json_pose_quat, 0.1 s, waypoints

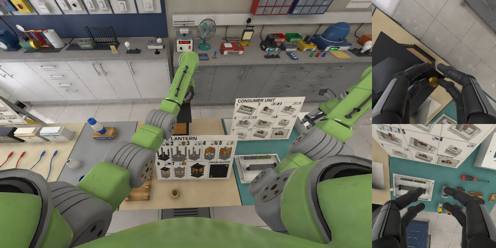R 403 -607 312, 0 1 -100, 19 -98 0, 39, tips 18 -27 147, 18 28 146, -18 28 146, -18 -28 146. L 658 -25 242, 8 6 -99, 59 -81 0, 11, tips 18 13 146, 18 -13 147, -18 -17 147, -18 16 147. Base. Head -2 56. Camera 105 -7 794, 55 -2 -83, -4 -100 0
{"right": {"position": [0.403, -0.607, 0.312], "rotation": [0.002, -0.996, -0.094, -0.003], "gripper": 0.039, "thumb": [0.018, -0.027, 0.147], "index": [0.018, 0.028, 0.146], "middle": [-0.018, 0.028, 0.146], "ring": [-0.018, -0.028, 0.146]}, "left": {"position": [0.658, -0.025, 0.242], "rotation": [0.015, -0.950, -0.309, -0.049], "gripper": 0.011, "thumb": [0.018, 0.013, 0.146], "index": [0.018, -0.013, 0.147], "middle": [-0.018, -0.017, 0.147], "ring": [-0.018, 0.016, 0.147]}, "base": [0.000, 0.000, 0.000], "head": [-0.042, 0.980]}

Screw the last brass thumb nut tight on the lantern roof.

{"right": {"position": [0.404, -0.607, 0.313], "rotation": [0.000, -0.995, -0.097, -0.004], "middle": [-0.018, 0.027, 0.146], "ring": [-0.018, -0.027, 0.146]}, "left": {"position": [0.658, -0.024, 0.241], "rotation": [0.015, -0.949, -0.312, -0.049], "index": [0.018, -0.014, 0.146], "middle": [-0.018, -0.002, 0.141], "ring": [-0.018, 0.001, 0.142]}, "head": [-0.037, 0.972]}
